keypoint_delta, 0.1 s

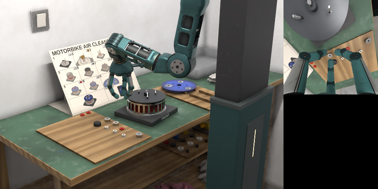R -82 619 1624, 1 100 0, -20 0 -98, 25, tips 0 -21 152, 18 10 152, -18 10 152. Base. Camera 1541, 0 36 93, 100 0 0

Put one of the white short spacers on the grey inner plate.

R474525465501500502499500493t500500500i500500500m500500500
